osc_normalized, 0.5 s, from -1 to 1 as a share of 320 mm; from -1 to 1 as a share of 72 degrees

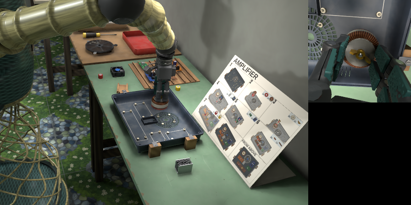R 700 -132 64, 0 -1 -100, 6 100 -1, 46. Base. Camera 365 -1292 822, 22 80 -55, 98 -21 8

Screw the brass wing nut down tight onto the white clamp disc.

[0.001, 0.000, 0.001, 0.004, -0.002, 0.633, 0.90, 0.000, 0.000, 0.000]
